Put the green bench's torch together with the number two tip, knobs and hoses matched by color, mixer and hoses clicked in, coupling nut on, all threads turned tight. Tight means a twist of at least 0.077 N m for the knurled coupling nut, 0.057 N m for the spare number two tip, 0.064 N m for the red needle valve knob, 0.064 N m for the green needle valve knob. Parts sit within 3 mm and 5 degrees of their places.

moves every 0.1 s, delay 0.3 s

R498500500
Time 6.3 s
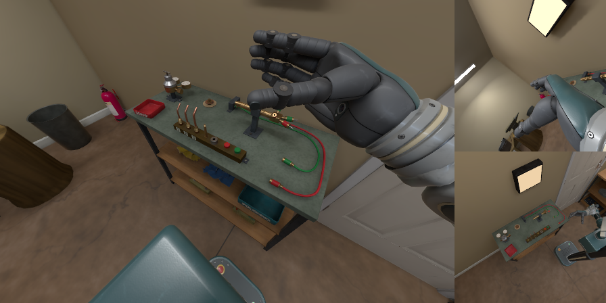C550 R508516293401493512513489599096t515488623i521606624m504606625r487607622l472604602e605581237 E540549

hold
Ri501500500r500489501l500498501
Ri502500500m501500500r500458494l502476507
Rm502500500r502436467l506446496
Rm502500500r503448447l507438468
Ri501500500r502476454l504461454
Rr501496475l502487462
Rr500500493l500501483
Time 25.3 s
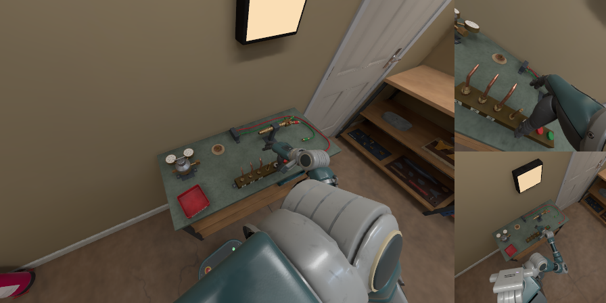C556 R551653343487598513458483589096t515488623i524605624m506606625r490540566l479539560e583617236 E465555

R502514501499501499500t500510501i500486501m500489500
R503522501t500511501i500486501m500488500
R503527501t500513500i500489500m500488500
R501528500t500512500i500489500m500488500
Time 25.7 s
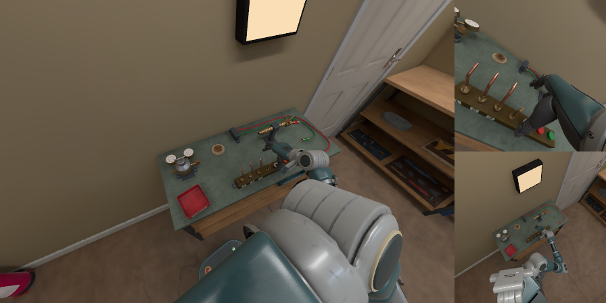C555 R552655343488598512459483589096t515490624i524601625m506604625r490540566l479539560e583617236 E465555

R500525500t500513500i500489500m500488500
R499520499t500514500i500489500m500488500
R499515500500501500500t500505500i500495500m500495500
R499513500t500503500i500495500m500495500
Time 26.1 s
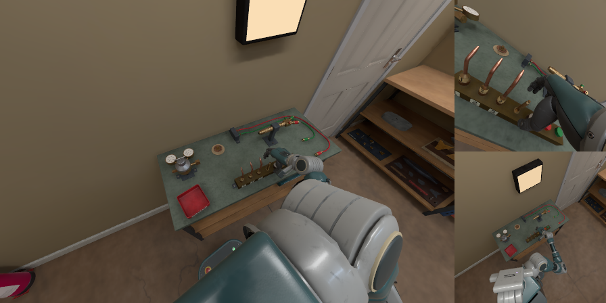C556 R553666343488599512459484590065t515506624i524584626m506588625r490540566l479539560e581618236 E465555

R500513499t500503500i500494500m500495500
R500511499
R499507499t500504500i500494500m500495500
R498503500t500504500i500494500m500495500
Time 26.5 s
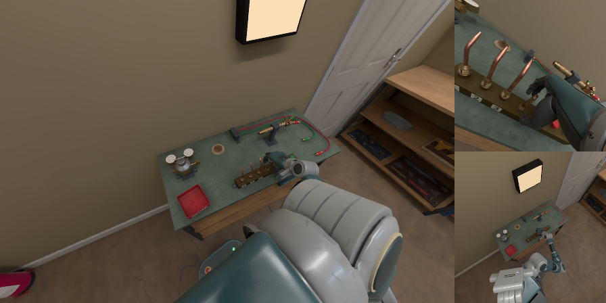C556 R553673343488599512460484590048t515514624i524576626m506579625r490540566l479539560e579620236 E465555

Rt500504500i500494500m500495500
Rt500504500i500494500m500495500
Rt500504500i500494500m500495500
Rt500505500i500494500m500495500
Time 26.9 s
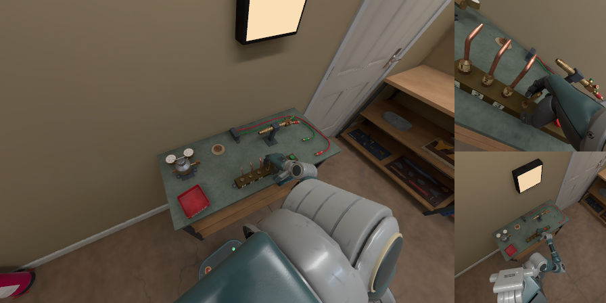C556 R553676343488599512460484590036t515519624i524568626m506572625r490540566l479539560e579620237 E465555

Rt500505500i500494500m500495500
Rt500505500i500494500m500495500
Rt500505500i500494500m500495500
Rt500505500m500495500
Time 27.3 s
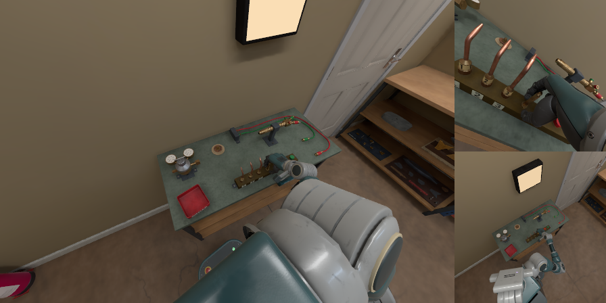C556 R553676343488599512460484590025t515524624i524561626m506566625r490540566l479539560e578620237 E465555

Rt500505500i500499499m500495500
Rt500505500m500495500
Rt500505500m500495500
Rt500505500m500495500
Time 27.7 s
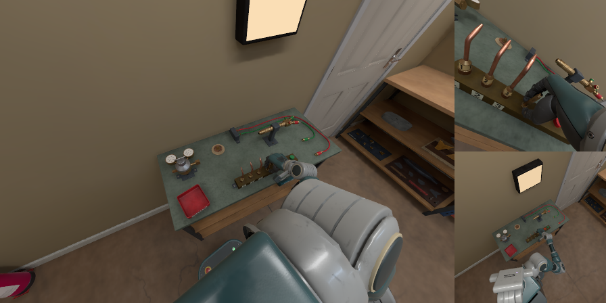C556 R553676343488599512460484590013t515530624i524556626m506560626r490540566l479539560e579620237 E465555

Rt500505500m500495500
Rt499505500m500495500
R499497499t500504499i499498500m500498499l500500499
R499493499t500507497i499496499m500497497r500501498l500500498
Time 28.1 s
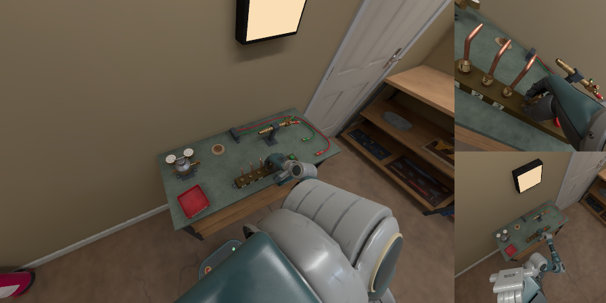C556 R553676343488599512460484590005t516535625i524557625m506555626r490540566l479539560e578620237 E465555

R499486500500499499500t501510496i499494498m500496496r500500497l500500497
R498480502500498497500i499495498m500496497r500500497l501500497
R498477503499497494500t501511497i499494498m500495498r500500497e506498508
R497475505498495491500t501511496i499493498m500495498r500500497l501501498e508497513
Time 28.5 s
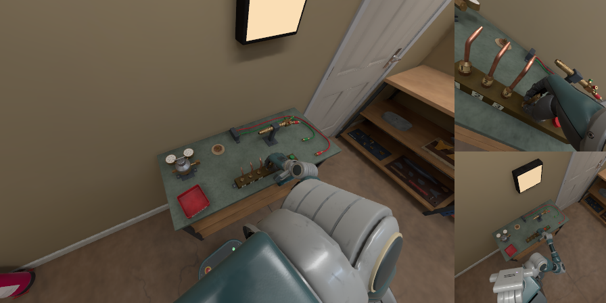C556 R553674343488599512459485590003t515537624i524556626m506553625r490540565l479539559e579620236 E465555

R495476507498492488500r500500497l500500498
R493479508498491486500r500500497l500500498
R491482510497491485500r500500497l500500498
R490485512497491484500
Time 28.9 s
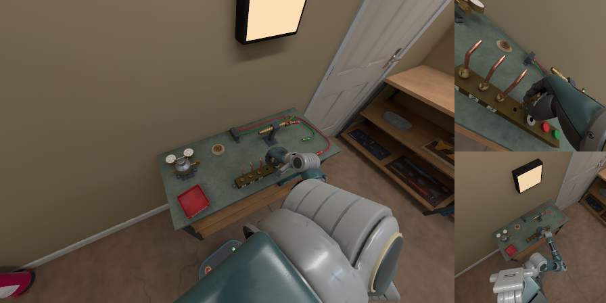C555 R553664345498600510453491588001t516538624i524555625m506553625r490540562l479540556e581619239 E465555

R487490514497491484500r500501498l500501498
R483494515497491485500
R482496516497491485500
R482496516497491485500r500501499l500501499
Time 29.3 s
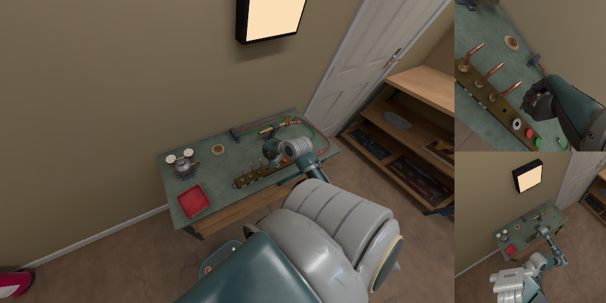C556 R550657350520598507441506580001t516537624i525555626m507552625r490540559l479540553e587616251 E465555

R483496516497491484500
R483496516497490485500
R483497516497490485500i498493497r499501499l500501499
R483497516498491485500
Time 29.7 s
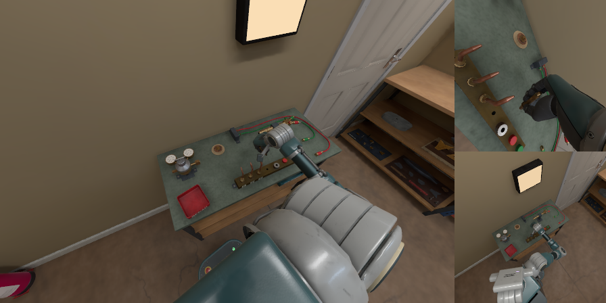C556 R544655357540591506434524571001t516538624i525555626m507552625r490541557l478541552e588614269 E465555

R483497515498491485500t501510498i498494498m499496499r499501499
R484498514497491485500t501508498i498495498m499497499r500501499
R487499513497491485500r500501500
R490501512498491485500
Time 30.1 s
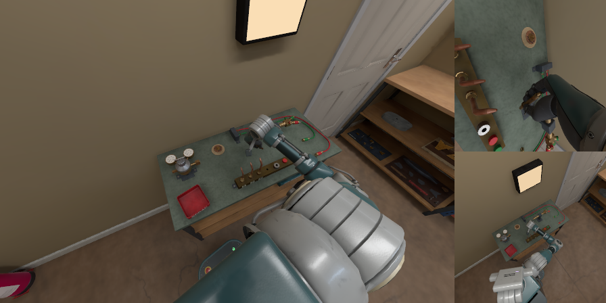C556 R538654363557581509432541561001t516537624i525555625m507552625r490542556l478542551e583611286 E465555

R492503510498491485500
R494504508497491485500
R496505508497491485500
R496505507497491485500
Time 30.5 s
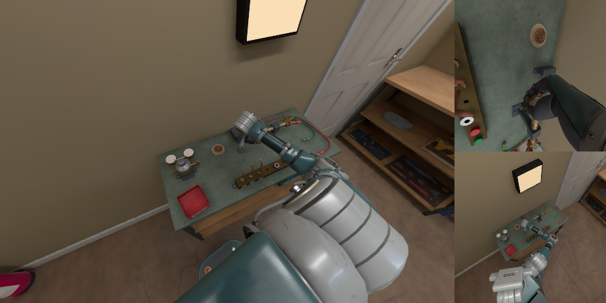C556 R533654371574565516437560549001t516538624i524556625m506552625r490543556l478542551e575610299 E465555

R496505507498491485500
R497505507498491485500
R497506507497490485500
R497506507497490485500
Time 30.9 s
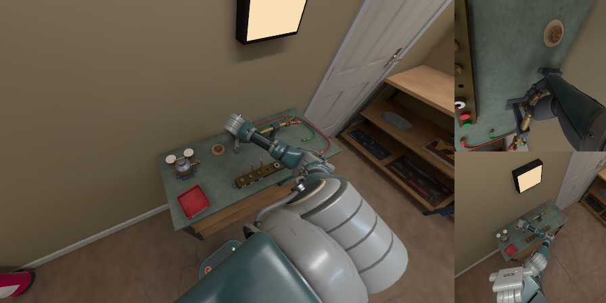C556 R532655375585547525447576537001t516538624i524556625m506552625r490543556l478542551e568610305 E465555

R497505507498492486500
R498504506498493488500
R498503504498494491500i498493498m500498500
R499502502499496494500
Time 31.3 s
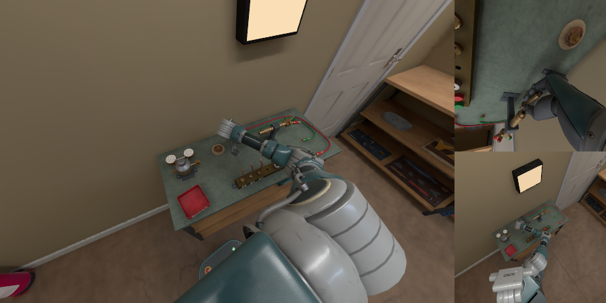C556 R531657379589528536461588527001t516538624i524556625m506552625r490543556l478542551e562610309 E465555

R499500500500498497500
hold
R500499498
hold
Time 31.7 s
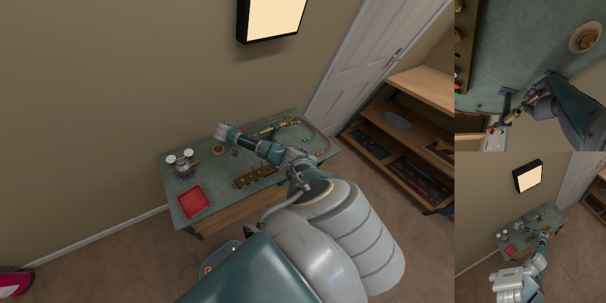C556 R530658382589518542470593523002t516538624i524556626m506553626r490543556l478542551e558610311 E465555

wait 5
R501499498t500507498m500498498
R501499497
hold
hold
hold
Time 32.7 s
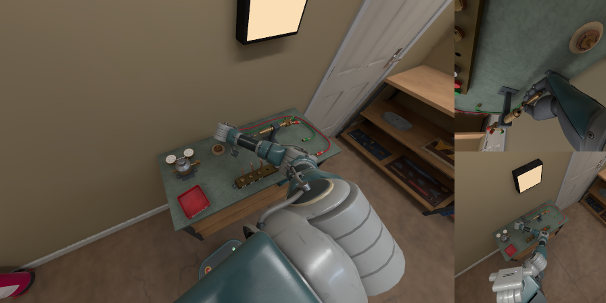C556 R530658381589518542470593523002t515538624i524556626m506553626r490543556l478542551e558610311 E465555

R502496500500498501500
R504494501499497502500
R504495500
hold
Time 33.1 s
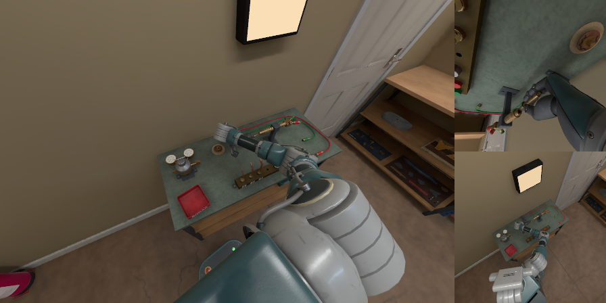C556 R531658381589518542470593523002t515538624i524556626m506553625r490543556l478542551e558610311 E465555

hold
hold
hold
hold
